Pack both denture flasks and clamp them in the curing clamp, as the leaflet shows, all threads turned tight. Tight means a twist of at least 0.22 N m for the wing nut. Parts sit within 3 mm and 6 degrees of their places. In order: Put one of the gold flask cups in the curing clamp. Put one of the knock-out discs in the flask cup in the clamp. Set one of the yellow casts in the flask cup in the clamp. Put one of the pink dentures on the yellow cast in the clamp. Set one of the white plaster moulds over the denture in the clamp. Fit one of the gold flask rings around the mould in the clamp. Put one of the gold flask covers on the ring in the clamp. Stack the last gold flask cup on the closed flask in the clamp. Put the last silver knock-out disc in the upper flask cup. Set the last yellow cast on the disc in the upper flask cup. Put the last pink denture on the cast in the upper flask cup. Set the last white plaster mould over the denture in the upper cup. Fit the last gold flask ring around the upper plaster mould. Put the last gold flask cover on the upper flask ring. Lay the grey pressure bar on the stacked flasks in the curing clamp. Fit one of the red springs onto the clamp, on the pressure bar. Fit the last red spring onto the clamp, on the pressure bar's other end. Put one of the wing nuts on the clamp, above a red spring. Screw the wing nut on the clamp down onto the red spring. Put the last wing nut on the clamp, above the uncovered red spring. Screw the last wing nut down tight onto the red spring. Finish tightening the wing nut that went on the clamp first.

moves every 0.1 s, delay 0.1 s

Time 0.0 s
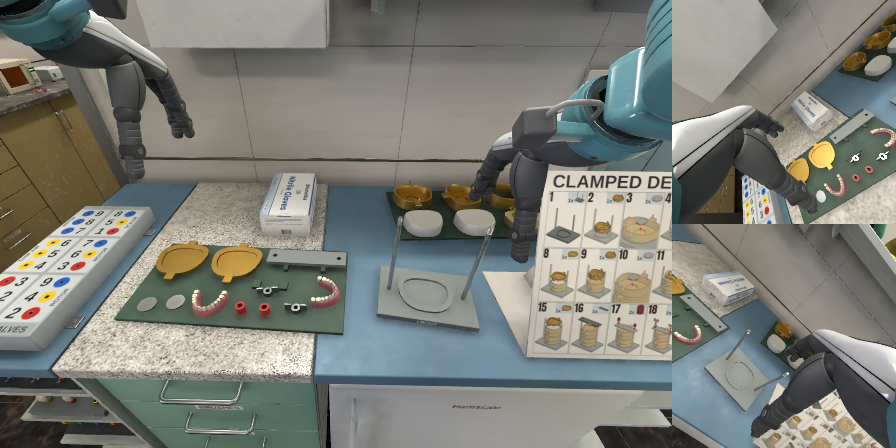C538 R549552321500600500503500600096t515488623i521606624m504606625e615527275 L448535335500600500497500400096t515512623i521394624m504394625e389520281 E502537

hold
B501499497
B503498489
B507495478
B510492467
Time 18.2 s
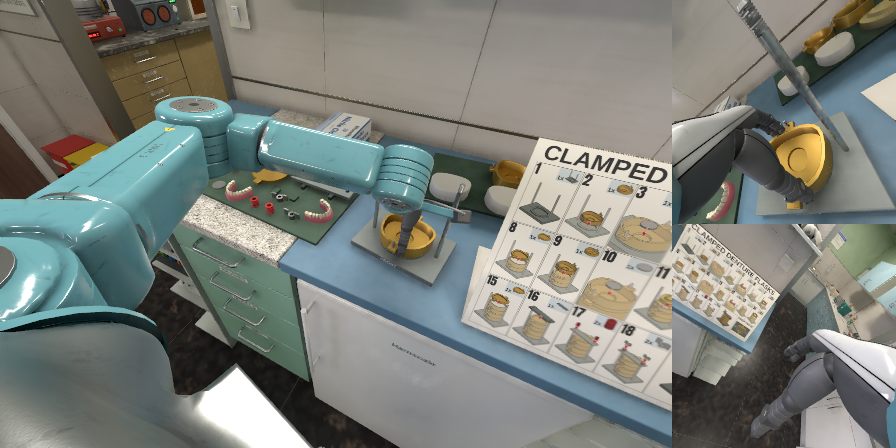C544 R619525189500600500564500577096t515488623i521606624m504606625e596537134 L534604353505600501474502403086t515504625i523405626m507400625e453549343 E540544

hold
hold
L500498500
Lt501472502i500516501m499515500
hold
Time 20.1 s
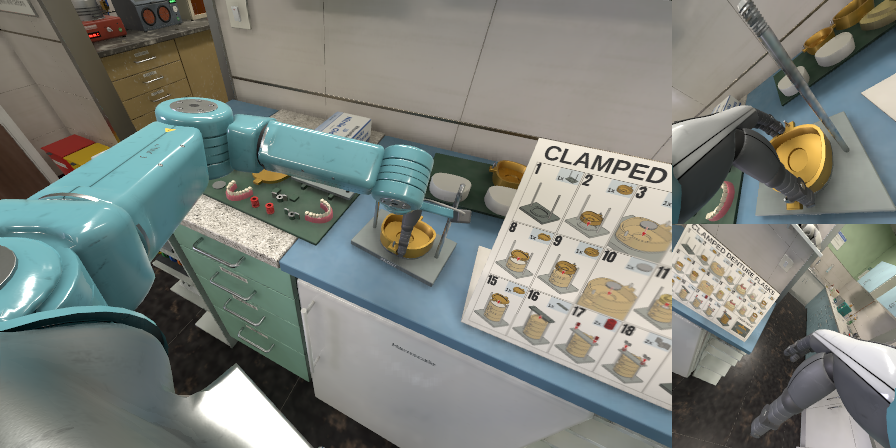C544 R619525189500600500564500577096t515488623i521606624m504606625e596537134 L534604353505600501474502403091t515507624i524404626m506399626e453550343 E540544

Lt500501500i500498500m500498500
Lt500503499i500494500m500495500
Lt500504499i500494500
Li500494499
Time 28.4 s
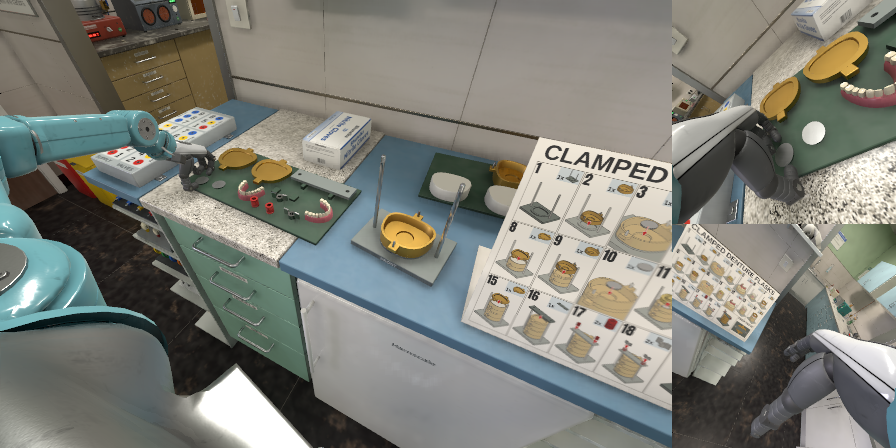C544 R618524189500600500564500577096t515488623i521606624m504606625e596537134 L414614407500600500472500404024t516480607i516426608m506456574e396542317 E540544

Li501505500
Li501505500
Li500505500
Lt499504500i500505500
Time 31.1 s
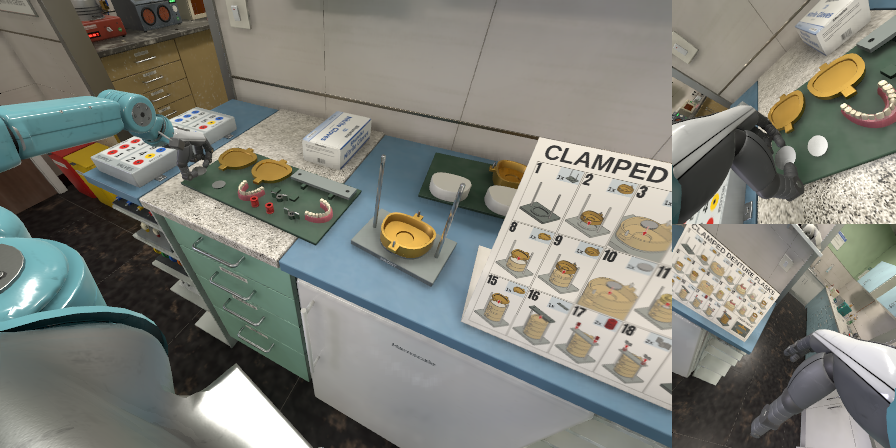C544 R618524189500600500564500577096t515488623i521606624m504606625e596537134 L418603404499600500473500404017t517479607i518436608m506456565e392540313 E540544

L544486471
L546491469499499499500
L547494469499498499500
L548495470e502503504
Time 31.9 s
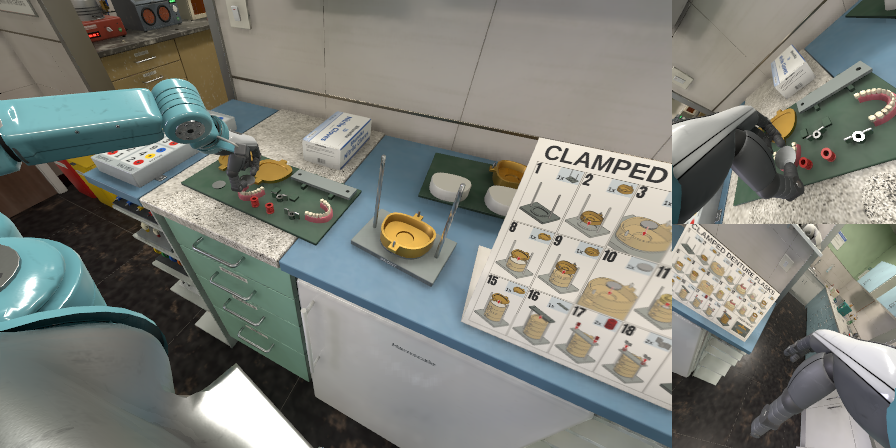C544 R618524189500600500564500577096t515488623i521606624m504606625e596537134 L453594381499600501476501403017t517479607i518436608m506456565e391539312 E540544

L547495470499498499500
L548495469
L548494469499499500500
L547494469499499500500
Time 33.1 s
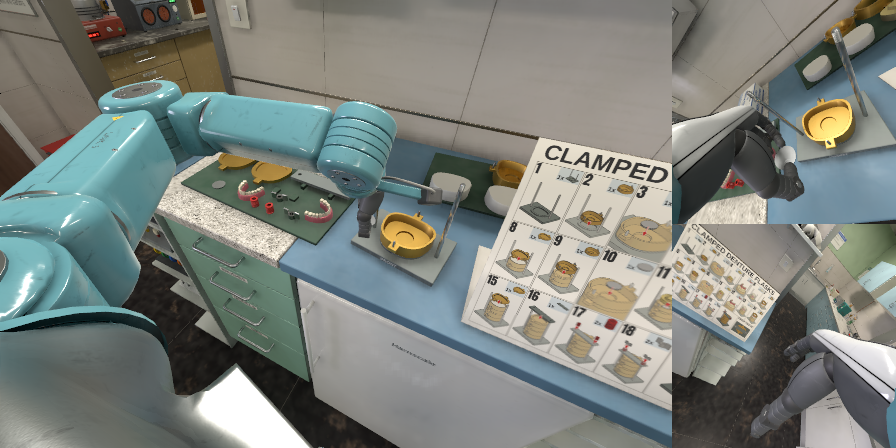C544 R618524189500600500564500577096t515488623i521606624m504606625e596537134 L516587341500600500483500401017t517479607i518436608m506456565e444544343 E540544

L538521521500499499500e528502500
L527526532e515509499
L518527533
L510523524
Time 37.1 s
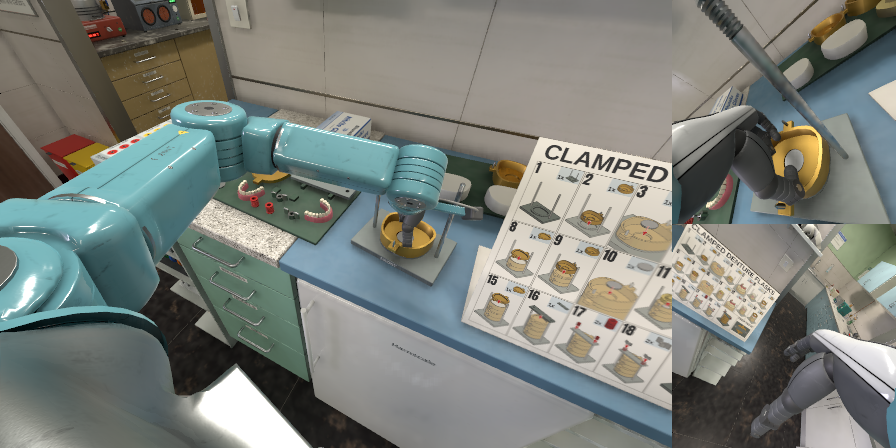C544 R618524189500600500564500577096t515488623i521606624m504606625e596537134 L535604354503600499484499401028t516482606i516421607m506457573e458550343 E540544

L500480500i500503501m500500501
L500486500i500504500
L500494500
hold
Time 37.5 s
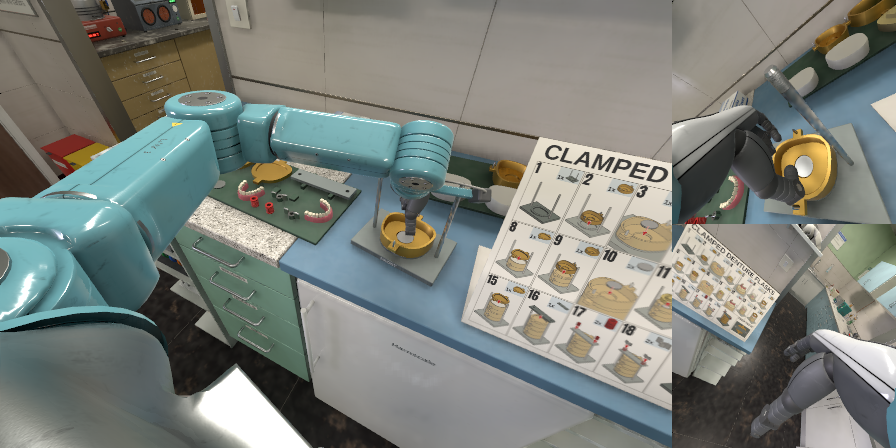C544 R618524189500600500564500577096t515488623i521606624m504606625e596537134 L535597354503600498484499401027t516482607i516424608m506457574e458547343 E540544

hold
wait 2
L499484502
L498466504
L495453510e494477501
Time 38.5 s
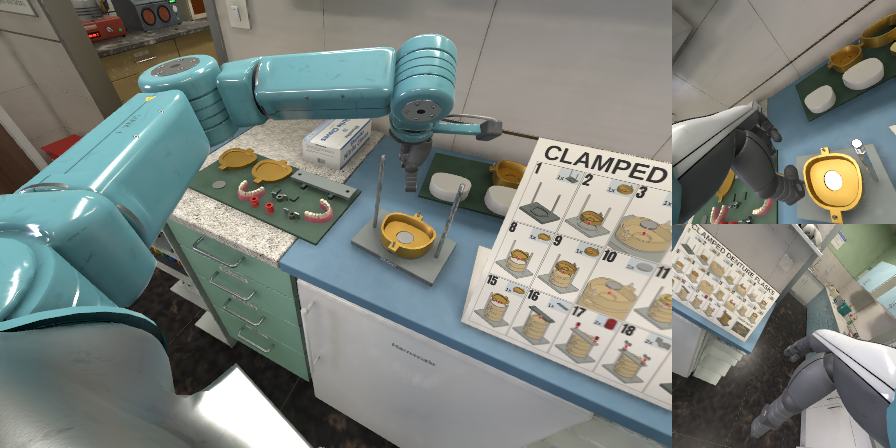C544 R618524189500600500564500577096t515488623i521606624m504606625e596537134 L532574360503600498484499401026t516482607i516425607m506457574e455537344 E540544

L487463527
L489472521
L493482514
L497492507
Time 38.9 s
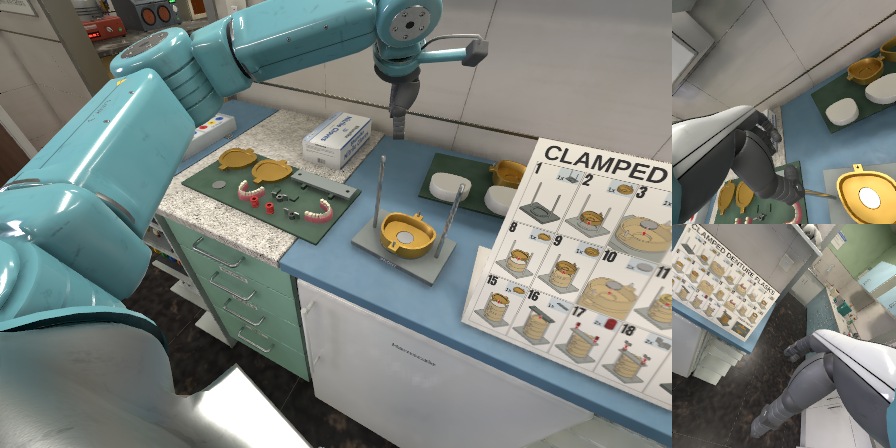C544 R618524189500600500564500577096t515488623i521606624m504606625e596537134 L527559371503600498483499401026t516482607i516425607m506457574e451531343 E540544

hold
L500500500
hold
R500499500
R499495499e495492496 L500495500e503503500
R499487499e488480489 L500486499e506505500
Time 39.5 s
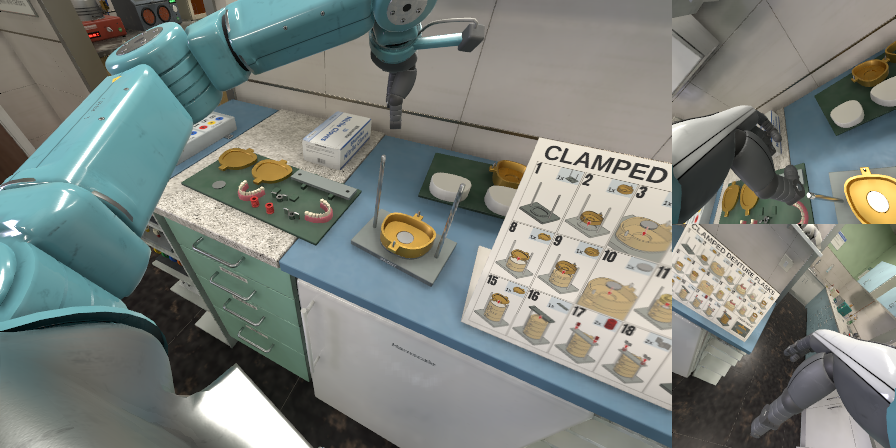C544 R618524189500600500564500577096t515488623i521606624m504606625e596537134 L526557373503600498483499401026t516482607i516425607m506457574e451530343 E540544

R499479499e485470487 L499477499e509502498
R499474499e487466489 L499473499e510498497
R500473500e490467492 L500474500e511496496
R501476500e490470492 L501478501e510495496
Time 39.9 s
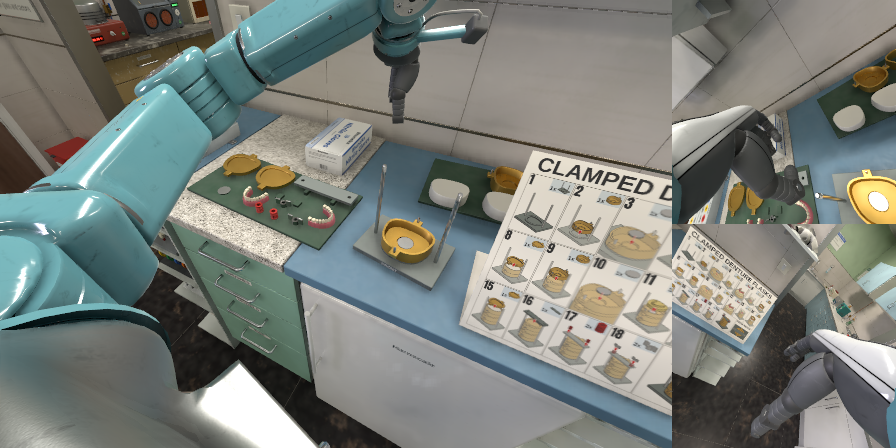C544 R620523191500600500564500577096t515488623i521606624m504606625e593533132 L527555374503600498483499401026t516482607i516425607m506457574e456537344 E540544

R501481501e489472491 L501482501e509495496
R500485501e486474490 L500486500e508498495
R501491501e485478489 L500492500e509503495
Re490488493 L501499501e507505497
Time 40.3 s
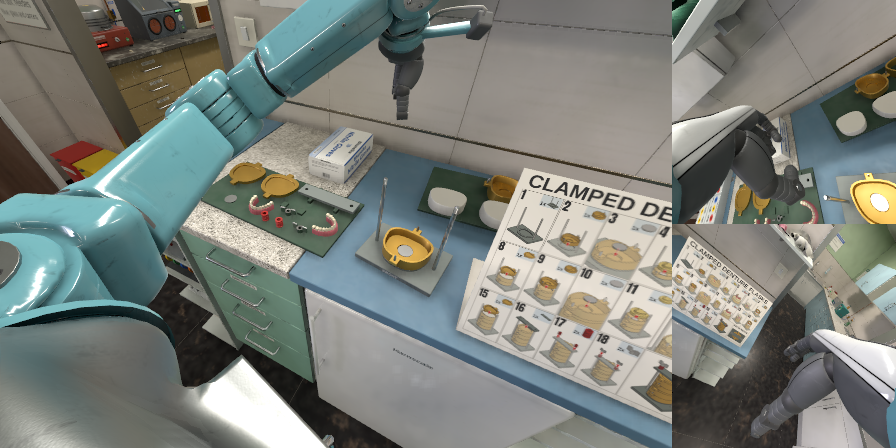C544 R621523193500600500564500577096t515488623i521606624m504606625e590529131 L529555376503600498483499401026t516482607i516425607m506457574e461544344 E540544

Le504504499
hold
hold
hold
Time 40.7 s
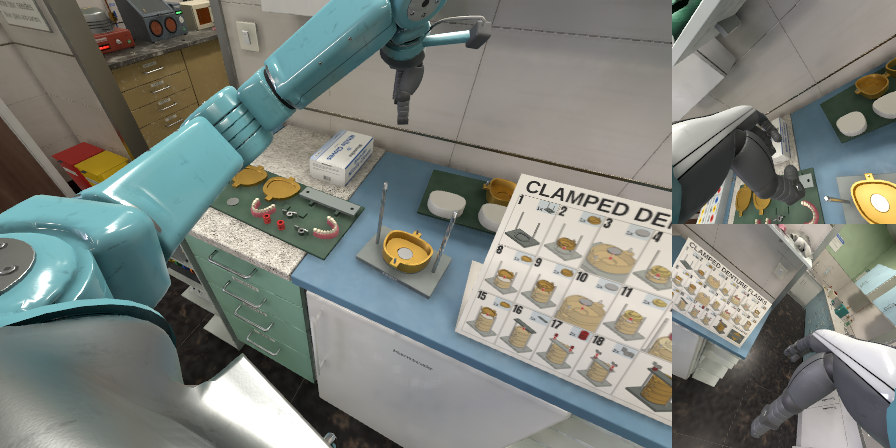C544 R622524193500600500564500577096t515488623i521606624m504606625e588528129 L530557377503600498483499401026t516482607i516425607m506457574e464548344 E540544

B502499496
B507497487
B513495474
B520492461
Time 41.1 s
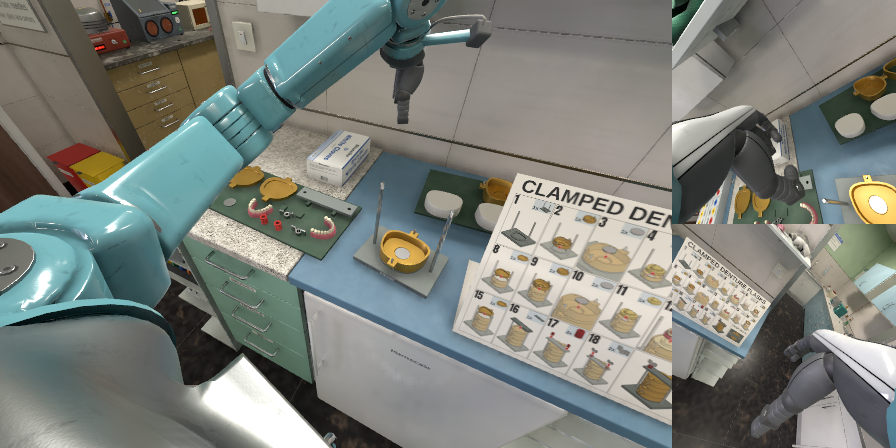C544 R622524193500600500564500577096t515488623i521606624m504606625e588528130 L530556377503600499483499401026t516482607i516425607m506457574e464548344 E540544

B526490449
B530488440
B533486433
B536484428
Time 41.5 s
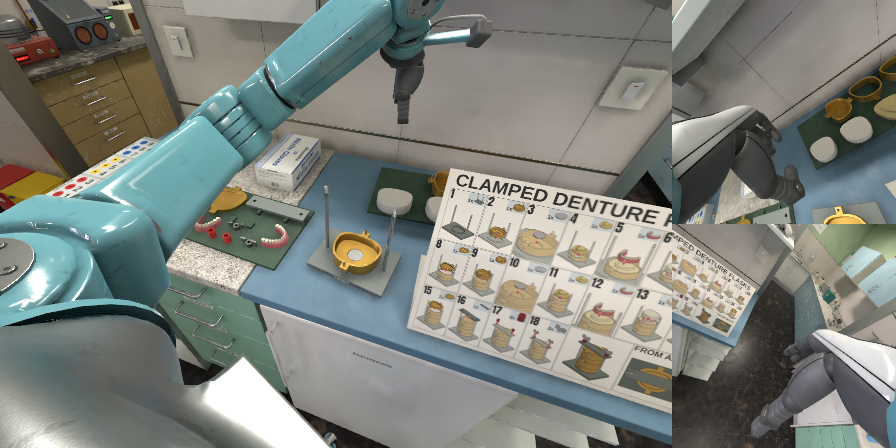C544 R622524193500600500564500577096t515488623i521606624m504606625e588528129 L530557377503600498483499401026t516482607i516425607m506457574e464548344 E540544

B537483425
B537484426
B536485429
B533486433
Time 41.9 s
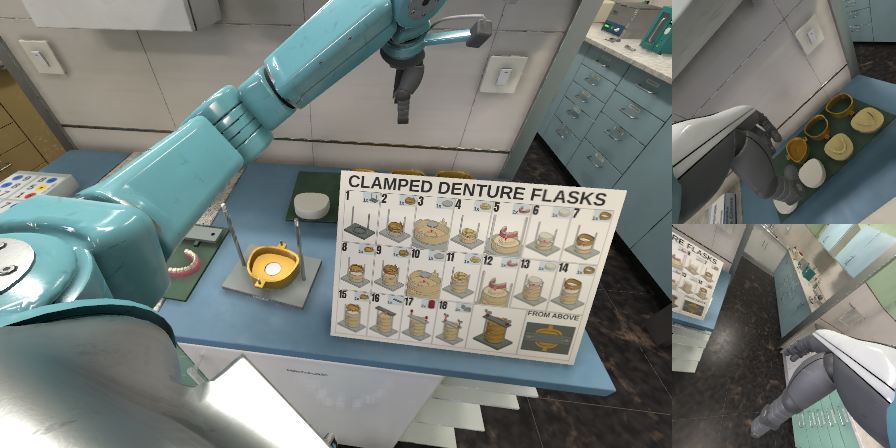C544 R622524193500600500564500577096t515488623i521606624m504606625e587528129 L530557377502600498483499401026t516482607i516425607m506457574e463548344 E540544

B529487440
B525489450
B519492461
B513495474
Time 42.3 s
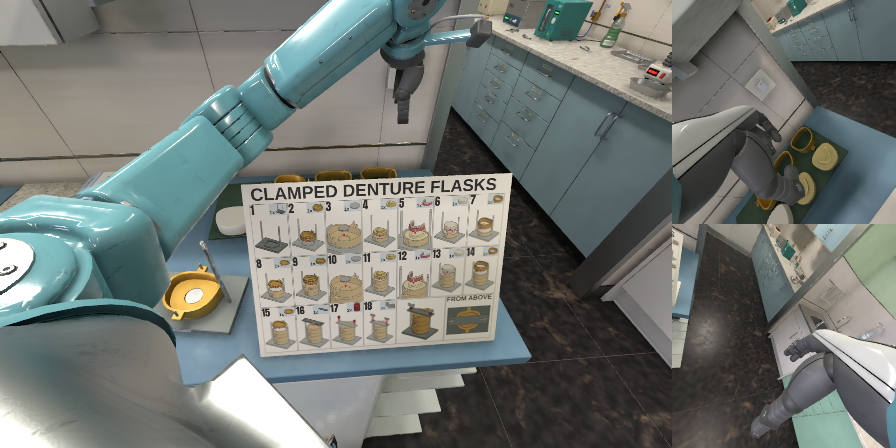C544 R622524193500600500564500577096t515488623i521606624m504606625e587528129 L530557377502600498483499401026t516482607i516425607m506457574e463548344 E540544

B507498487
hold
hold
hold
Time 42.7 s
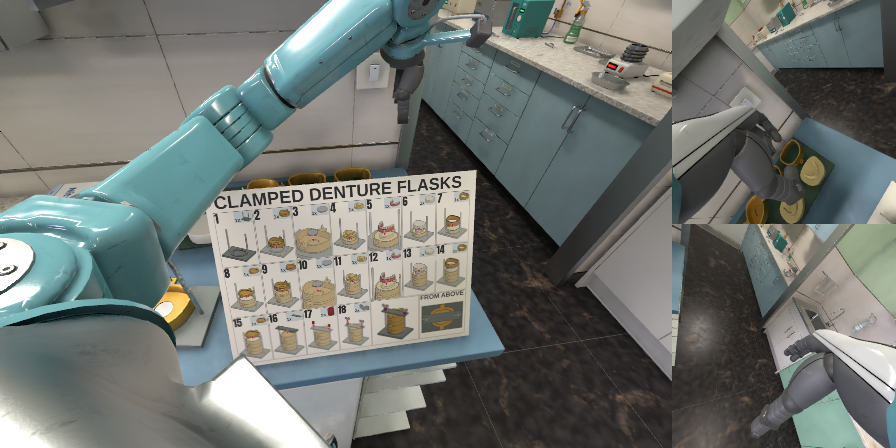C544 R622524193500600500564500577096t515488623i521606624m504606625e587528129 L530557377502600498483499401026t516482607i516425607m506457574e463548344 E540544

hold
hold
hold
hold
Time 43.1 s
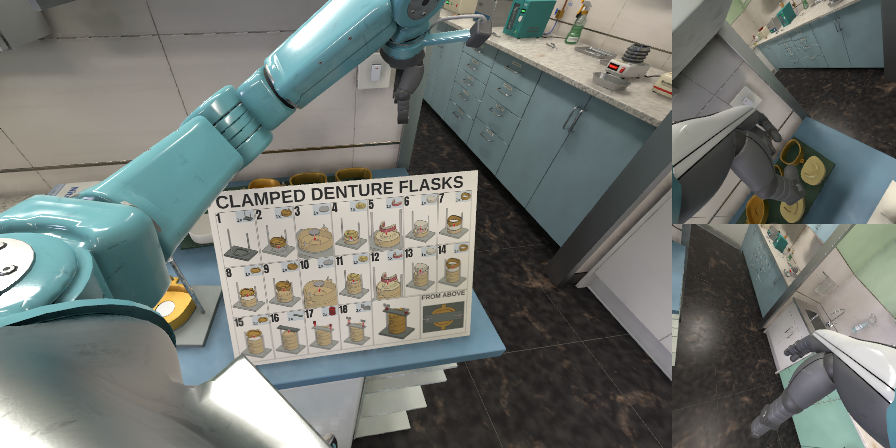C544 R622524193500600500564500577096t515488623i521606624m504606625e588528129 L530557377503600498483499401026t516482607i516425607m506457574e464548344 E540544

Li500500501
Lt501502505i500496507m499500506
Lt502510513i501486515m499496523
Lt500520516i503477515m499473543
Lt499526511i506480509m500450542
Lt501520504i506486502m500443525
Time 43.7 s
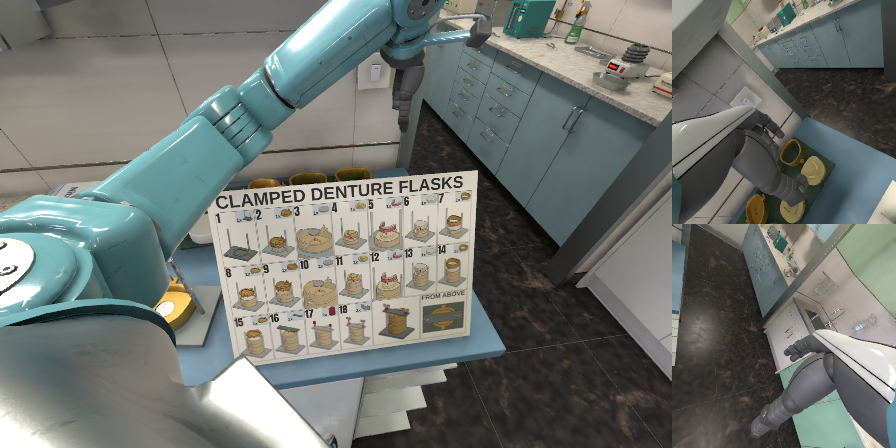C544 R622524193500600500564500577096t515488623i521606624m504606625e588528129 L530557377503600498483499401047t518492620i517409623m505452600e464548344 E540544

Lt499509500i505494500m502468508
Lt498503499i503497499m501482500
Li501499500
hold
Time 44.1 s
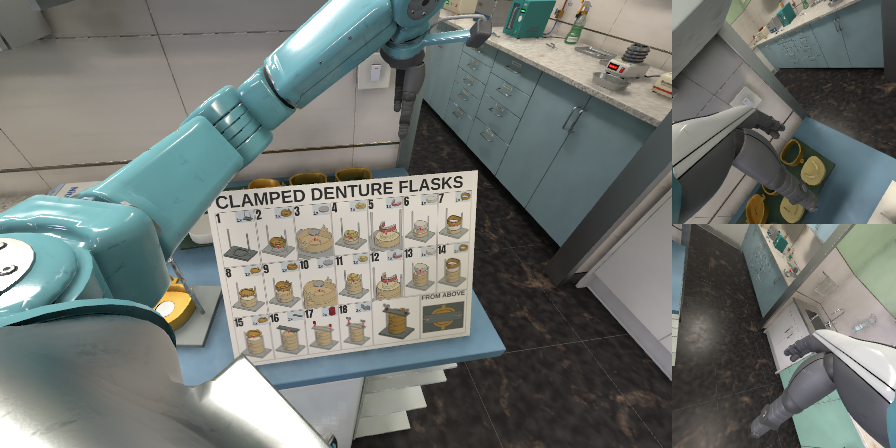C544 R622524193500600500564500577096t515488623i521606624m504606625e588528129 L530557377503600498483499401096t516511623i524396625m506397626e464548344 E540544

Le493488502
Lt500501500e487478503
Le485475502
Le486475500
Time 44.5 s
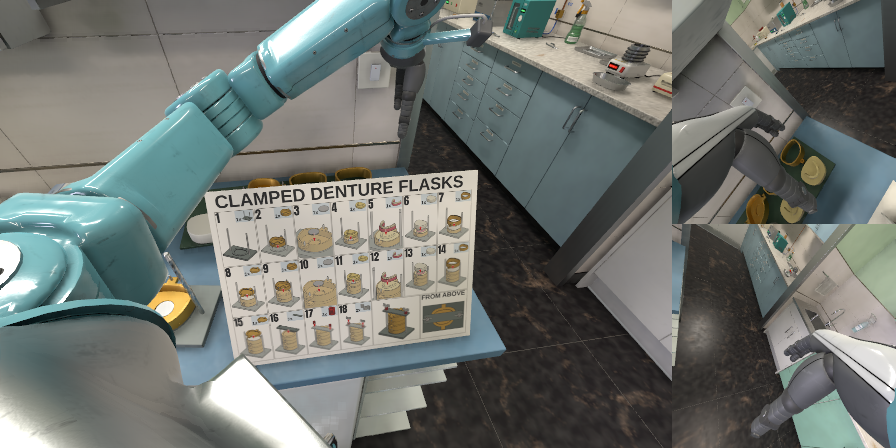C544 R622524193500600500564500577096t515488623i521606624m504606625e588528130 L530556377502600499483499401096t515512623i524394624m506394625e461543344 E540544

Le487473499
Le490474499
Le491475498
Le493475496
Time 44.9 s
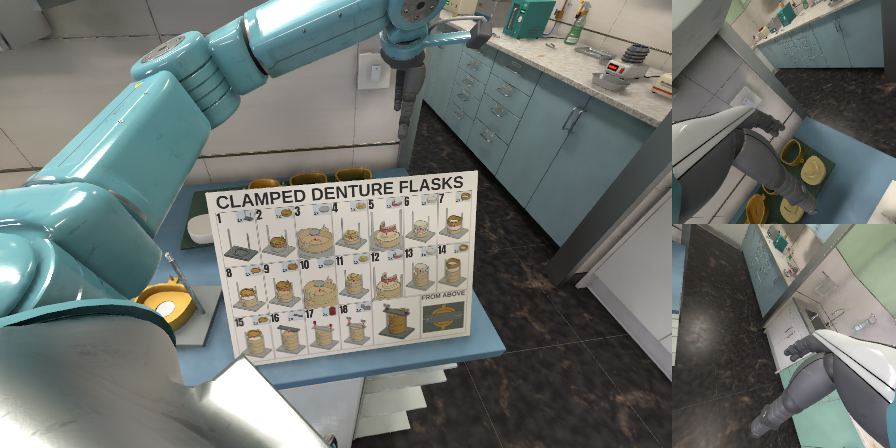C544 R622524193500600500564500577096t515488623i521606624m504606625e588527130 L530556377502600499483499401096t515513623i524394624m506394625e456532344 E540544

Le493474495
Le495474494
Le496474493
Le498474492
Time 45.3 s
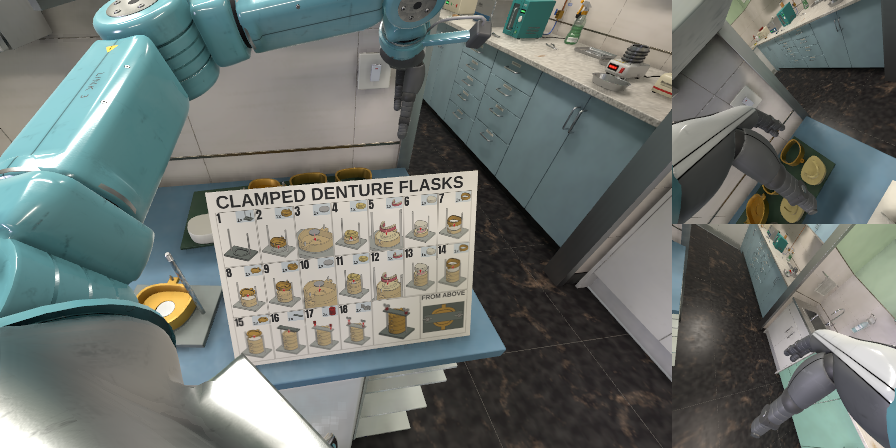C544 R622524193500600500564500577096t515488623i521606624m504606625e588528130 L530557377503600499483499401096t515513623i524394624m506394625e453522342 E540544

Le499474491
Le501474490
Le502473488
Le504473487
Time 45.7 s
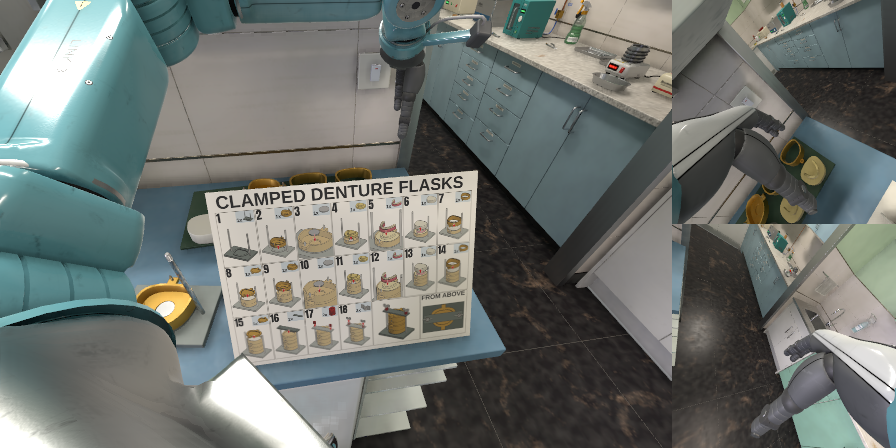C544 R622524193500600500564500577096t515488623i521606624m504606625e588528130 L530557377503600498483499401096t515513623i524394624m506394625e452511339 E540544

Le504476487
hold
hold
hold
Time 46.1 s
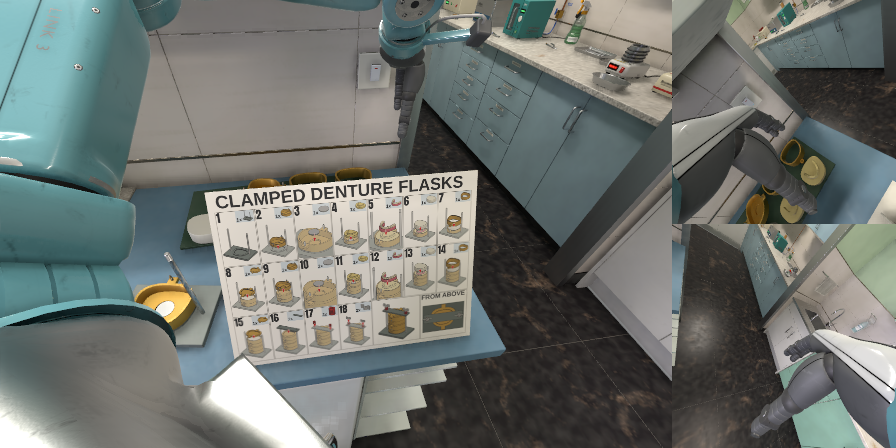C544 R622524193500600500564500577096t515488623i521606624m504606625e588528130 L530556377503600499483499401096t515513623i524394624m506394625e453502334 E540544

L498514505t500497501i500505501m500502500e498512507
L495528509t500494501m500505500e495524513
L493540514t500495501i500504501m500505500e494530515
L492545517501500501500t500496501i500503500m500503500e497529513
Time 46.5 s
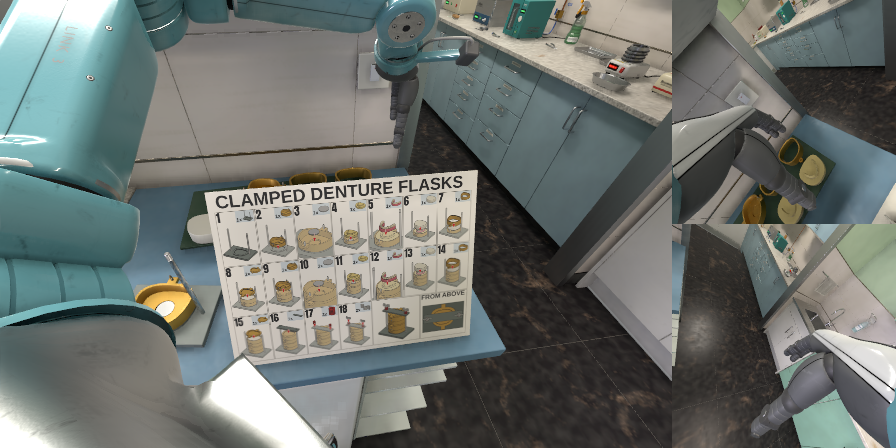C544 R622524193500600500564500577096t515488623i521606624m504606625e588528130 L529562379503600498483499401096t515510624i524398625m506396625e452506337 E540544

L491548517t500499500i500501500m500502500e496531512
L491549517
L491548517
L491548517501501501500t500501500
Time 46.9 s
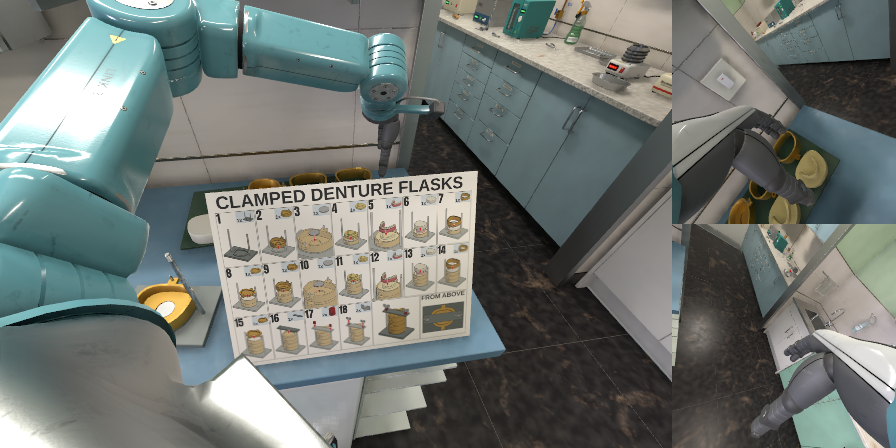C544 R622524194500600500564500577096t515488623i521606624m504606625e588528130 L525585387502600499483499401091t515506624i524400625m506400625e451519342 E540544

L492548517e502529507
L492548516
L492545515
L494539512
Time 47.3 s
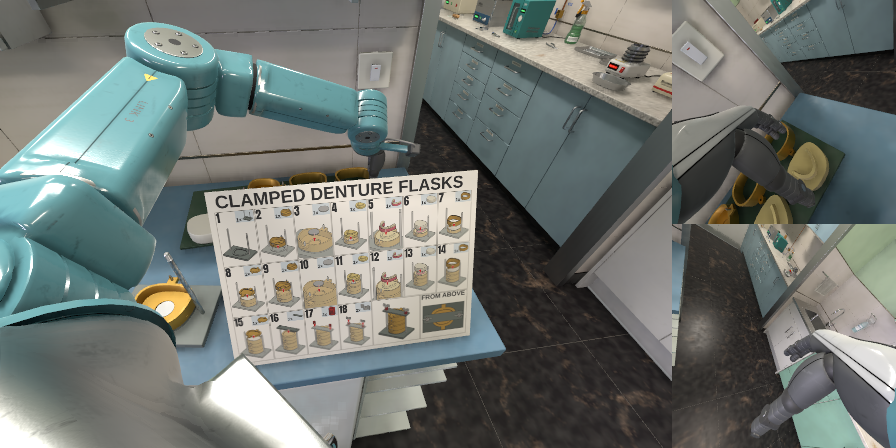C544 R622524193500600500564500577096t515488623i521606624m504606625e588528130 L521605394500600499483500402092t515507624i524400625m506400625e452531344 E540544

L496530507
L498519503
L500509501
hold
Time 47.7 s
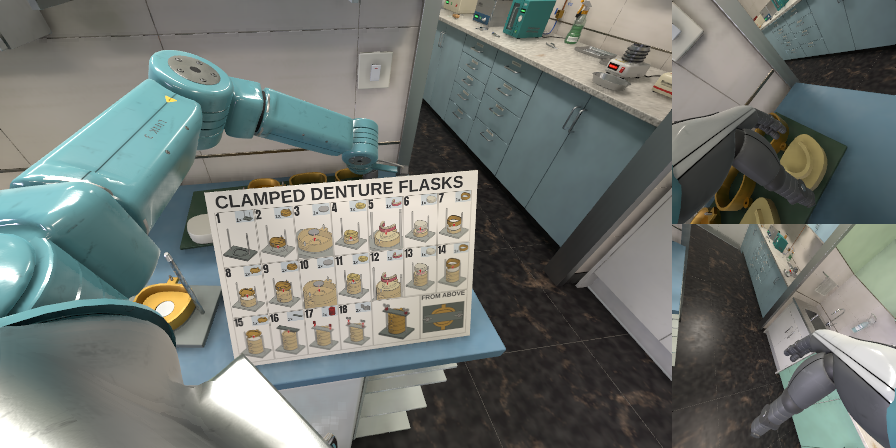C544 R622524193500600500564500577096t515488623i521606624m504606625e588528130 L520616397501600500482500402092t515507624i524400625m506400625e453538345 E540544

hold
L500500500
hold
L500500500500500501500
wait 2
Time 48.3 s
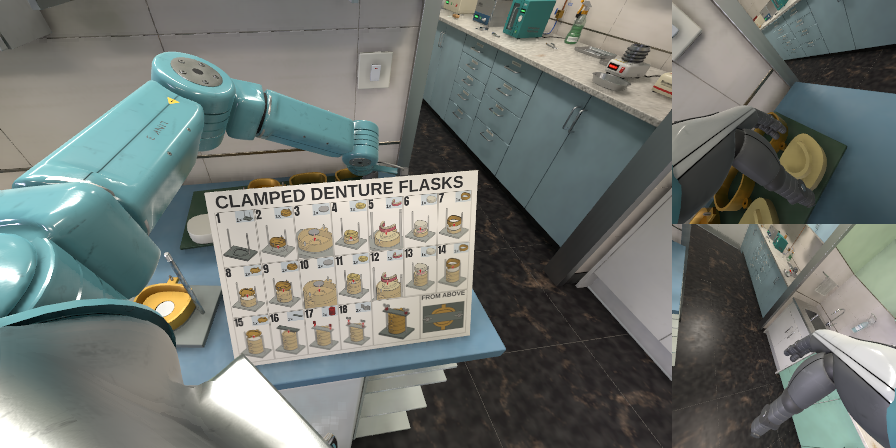C544 R622524193500600500564500577096t515488623i521606624m504606625e588528130 L520616397500600500482500402092t515507624i524400625m506400625e454538345 E540544

hold
L500509500500501499500
L500518500
L499521500500501500500
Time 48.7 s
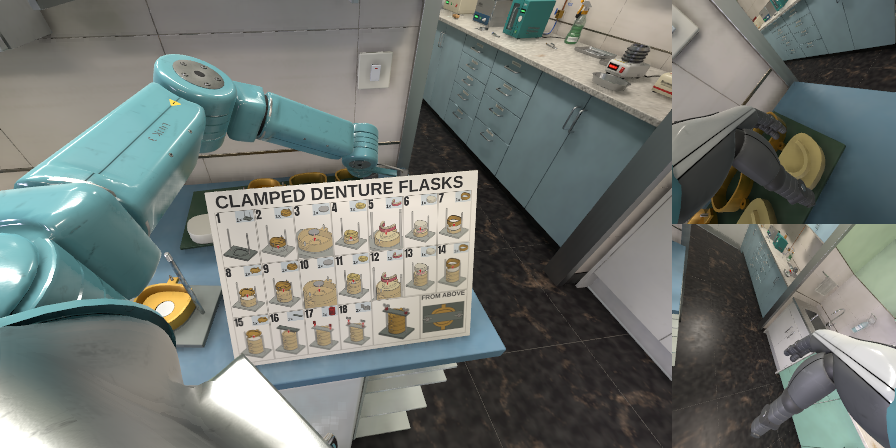C544 R622524193500600500564500577096t515488623i521606624m504606625e588528130 L520619397500600500482500402092t515507624i524400625m506400625e454539345 E540544

L500517501e507506500
L500510500
hold
hold
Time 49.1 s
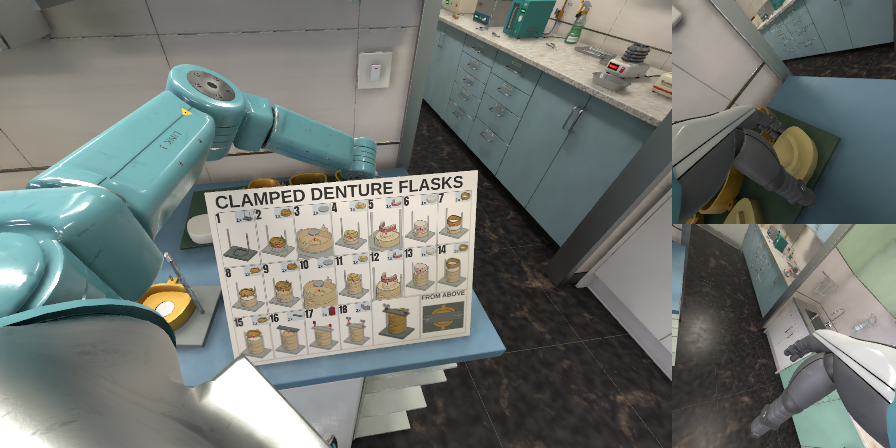C544 R622524193500600500564500577096t515488623i521606624m504606625e588528130 L520624397500600500481500402092t515507624i524400625m506400625e456542345 E540544

hold
Lt500497500i500503500m500503500
Lt500495500i500505500m500505500
Lt500495500i500505500m500505500
Lt500496500i500499500m500505500
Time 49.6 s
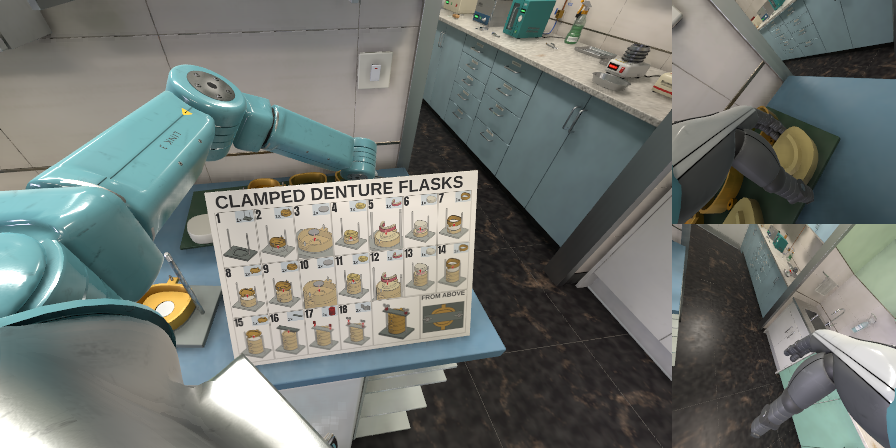C544 R622524193500600500564500577096t515488623i521606624m504606625e588528130 L520625397500600500481500402085t515503624i524403625m506403625e456542345 E540544

Lt500495500m500505500
Lt500495500m500505500
Lt500496500m500505500
Lt500499500i500501500m501500500
Lt500492501i500505501m500504500
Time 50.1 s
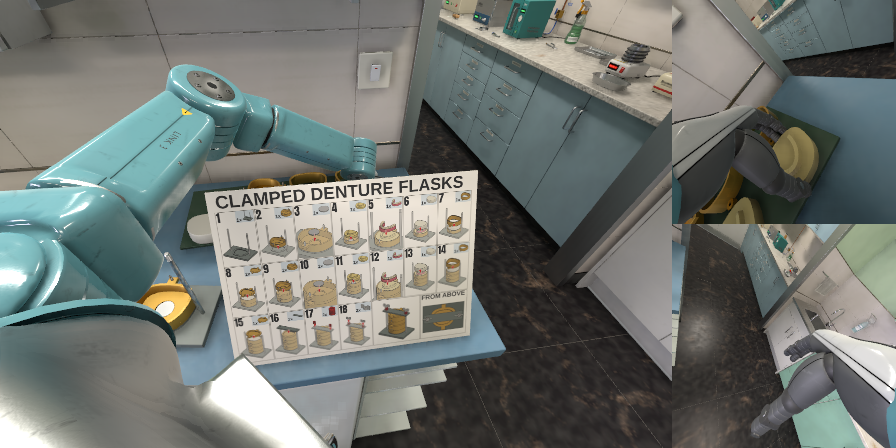C544 R622524193500600500564500577096t515488623i521606624m504606625e588528130 L520625397500600500481500402078t515499624i524402625m506409625e456542345 E540544

Lt500484500i500508501m500507499
Lt500479499i499510501m500510499
Lt500481499m500511499
Lt501480499i500510501m500512499
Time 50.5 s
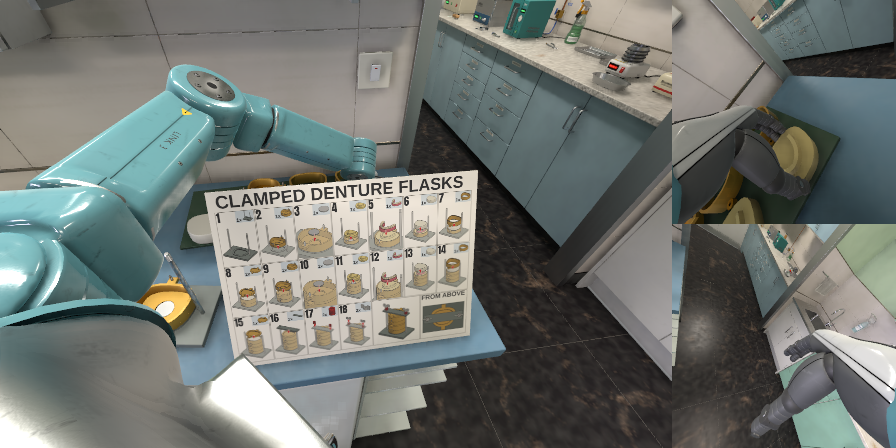C544 R622524193500600500564500577096t515488623i521606624m504606625e588528130 L520625397500600500481500402074t515496625i524405626m506409625e456542345 E540544

Li500509501
hold
L500498500
L500491500
L500483500
L500473500
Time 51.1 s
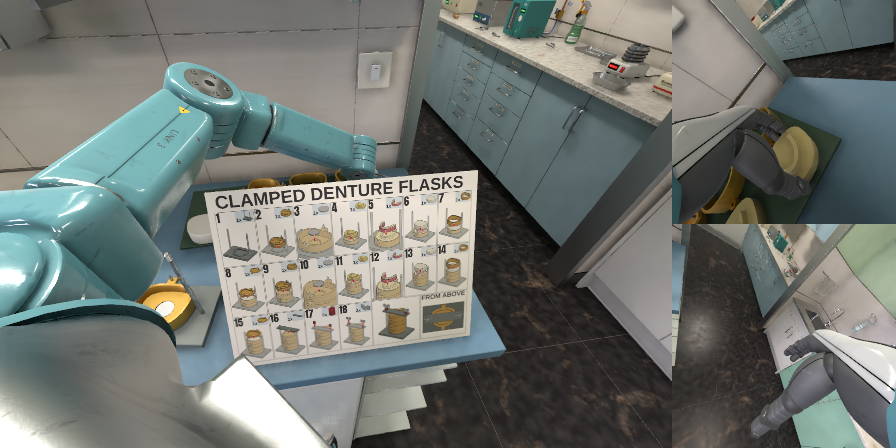C544 R622524193500600500564500577096t515488623i521606624m504606625e588528130 L520622397500600500481500402074t515496625i524405626m506409625e456541345 E540544

L500467500
L500471500
L500480500
L500490500
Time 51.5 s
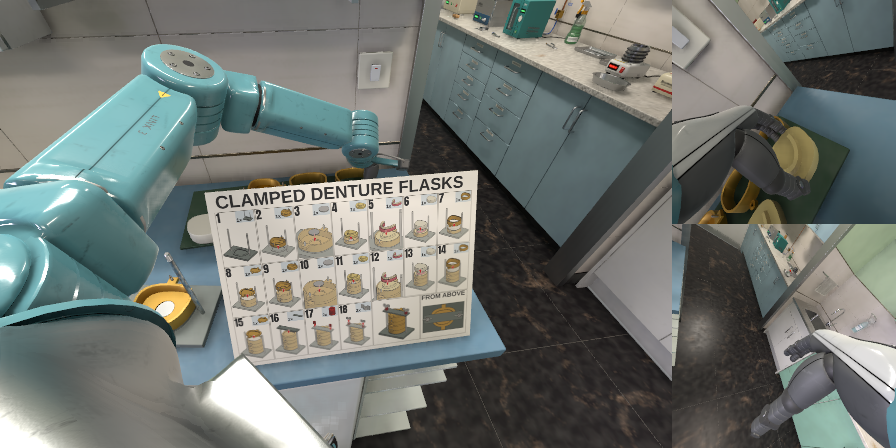C544 R622524193500600500564500577096t515488623i521606624m504606625e588528130 L520611397500600500481500402074t515496625i524405626m506409625e452536345 E540544

L500496500
hold
hold
B500500501
B499499507
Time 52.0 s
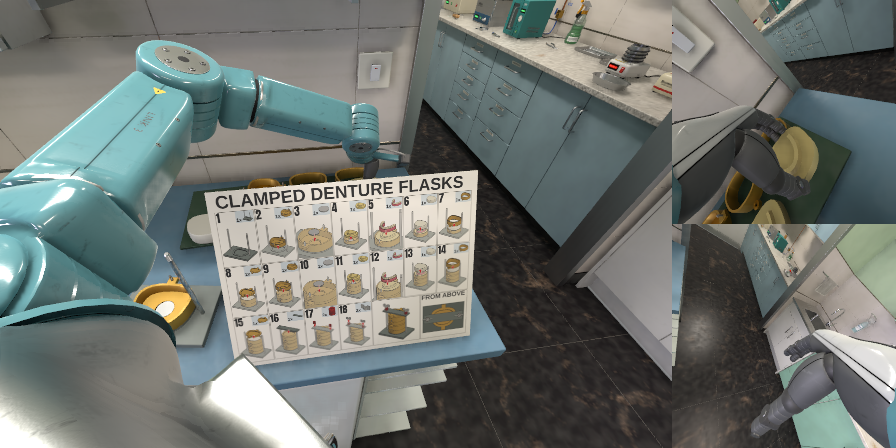C544 R622524193500600500564500577096t515488623i521606624m504606625e588528130 L520609397500600500481500402074t515496625i524405626m506409625e452535345 E540544

B497498518
B494497532
B492495544
B491494555
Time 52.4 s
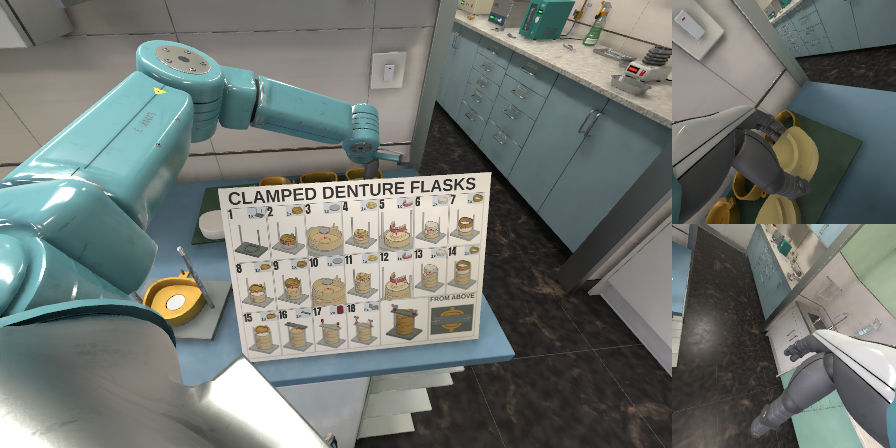C544 R622524193500600500564500577096t515488623i521606624m504606625e588528130 L520609397500600500481500402074t515496625i524405626m506409625e452535344 E540544

B490493563
B489492569
B488491573
B488491575
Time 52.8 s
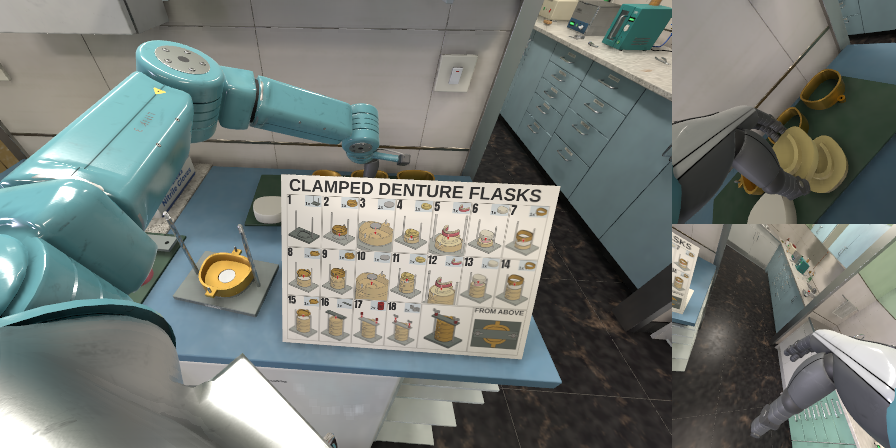C544 R622524193500600500564500577096t515488623i521606624m504606625e588528130 L520609397500600500481500402074t515496625i524405626m506409625e452535344 E540544

B488492573
B489492570
B490493564
B491494556
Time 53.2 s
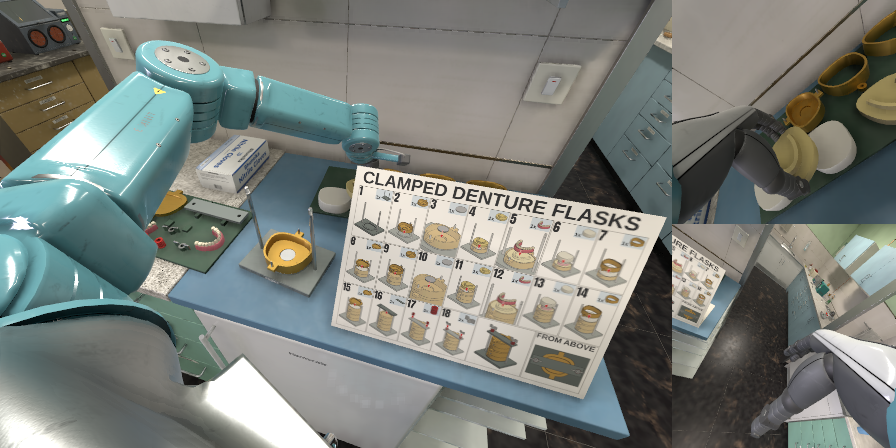C544 R622524193500600500564500577096t515488623i521606624m504606625e588528130 L520609397500600500481500402074t515496625i524405626m506409625e452535344 E540544

B493495545
B495496534
B497497521
B498499509
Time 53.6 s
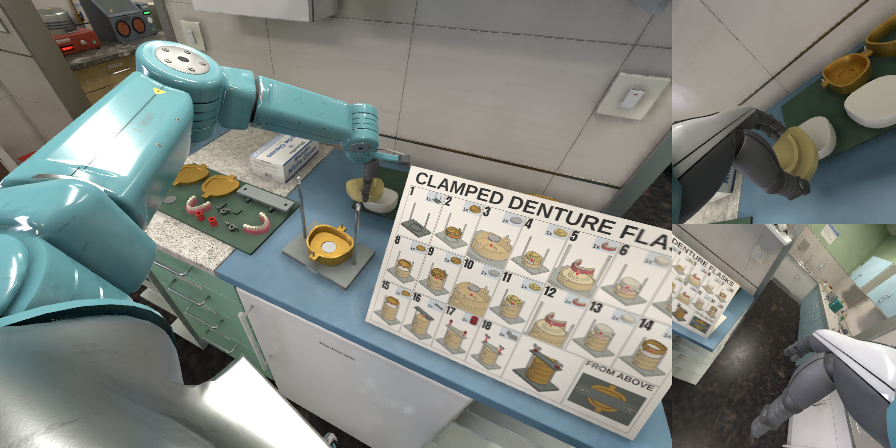C544 R622524193500600500564500577096t515488623i521606624m504606625e588528130 L520609397501600500481500402074t515496625i524405626m506409625e452535345 E540544

hold
hold
hold
hold
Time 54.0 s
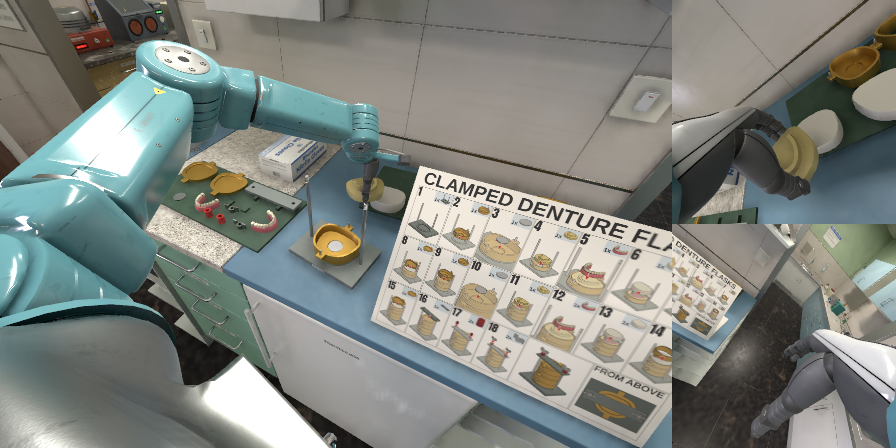C544 R622524193500600500564500577096t515488623i521606624m504606625e588528130 L520609397500600500481500402074t515496625i524405626m506409625e452535345 E540544

hold
hold
L494496488500505500500
L487492477500511500500
L482489470500515500500
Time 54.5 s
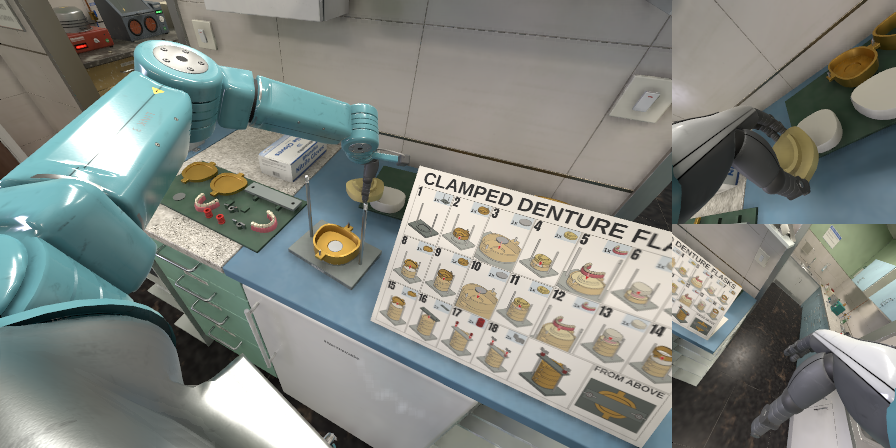C544 R622524193500600500564500577096t515488623i521606624m504606625e588528129 L519609395500600500478500402074t515496625i524405626m506409625e450535344 E540544

L482488468500518500500
L483489468500519500500t502480499m499512499
L483490469499519500500e464498490
L483492470499518500500e466500489
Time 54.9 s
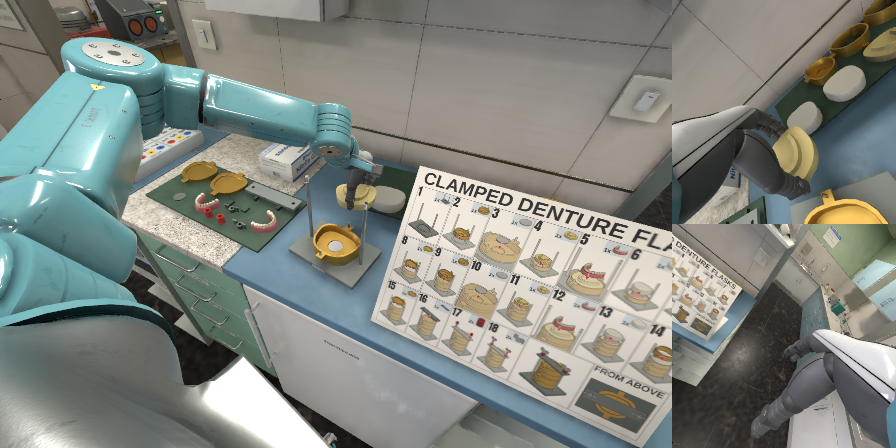C544 R622524193500600500564500577096t515488623i521606624m504606625e588528130 L512604382500600501455501411074t516496625i524405626m506409625e433533341 E540544

L484494470499519500500e466506487
L483500469500519500500e468511485
L483506470500518500500e471512485
L486516475499517500500
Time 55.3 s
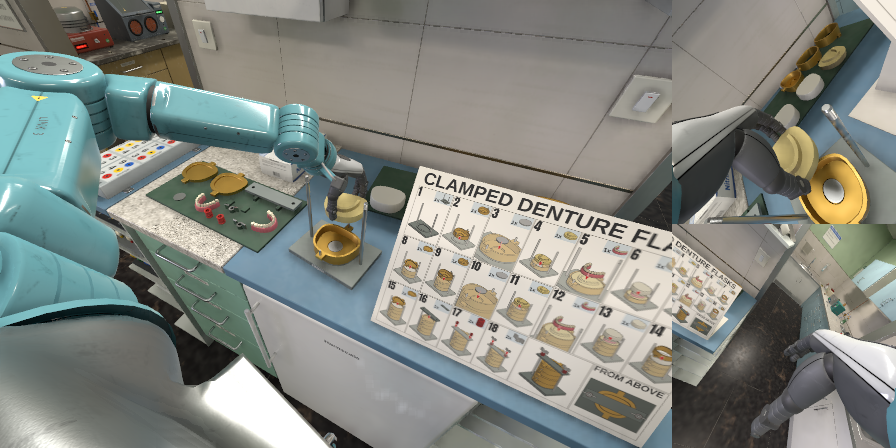C544 R622524193500600500564500577096t515488623i521606624m504606625e588528130 L504602369500600500432501426074t517496625i524405626m506409625e418536336 E540544

L490524482499515501500
L495524490500511500500
L498519496500507500500
L499510499
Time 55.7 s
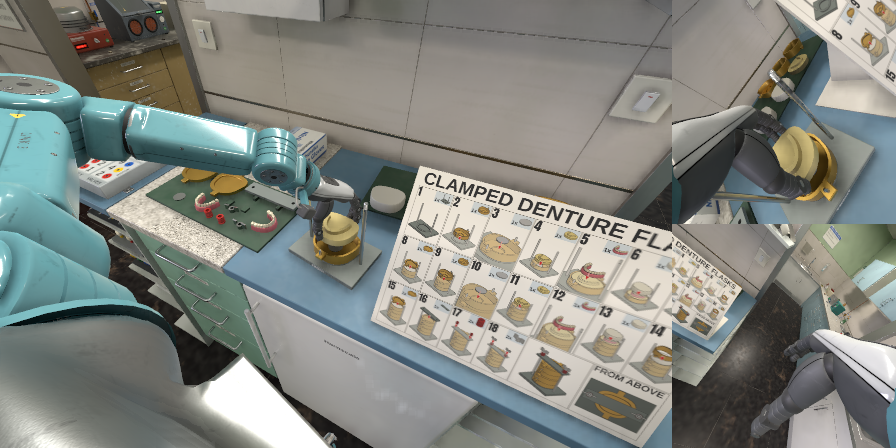C544 R622524193500600500564500577096t515488623i521606624m504606625e588528130 L500611361500600500418500442074t517496625i524405626m506409625e412539332 E540544

hold
Lt499480499
hold
hold
